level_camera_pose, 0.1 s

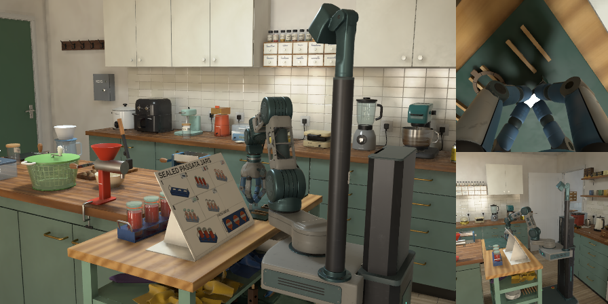R 109 525 1899, 0 100 0, -90 0 44, 10, tips 0 -14 157, 19 0 156, 0 15 157, -18 0 156. Base. Camera 578, 0 17 99, 100 -1 0
R527631725500600500410500544010t500500500i500500500m500500500r500500500 B500500500

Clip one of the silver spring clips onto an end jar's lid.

R527622725500600500410500544000t500506497i497500499m500492496r503500499
